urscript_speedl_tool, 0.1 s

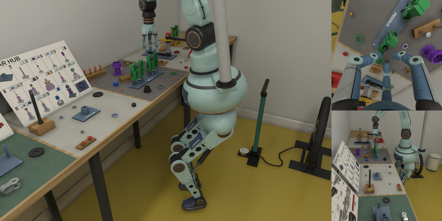R -107 469 1528, 0 100 -1, -91 0 41, 26, tips 0 -21 146, 18 11 146, -18 10 147. Base. Camera 1428, -2 50 87, 100 4 0

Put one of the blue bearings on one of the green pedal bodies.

speedl(in_tool([0.000, 0.000, 0.000, 0.00, 0.00, 0.00]), a=5)
rq_move(223)
set_thumb([0.000, 0.011, 0.000])
set_index([-0.011, -0.016, 0.000])
set_middle([0.020, -0.006, 0.000])
set_base([0.010, 0.014, 0.00])
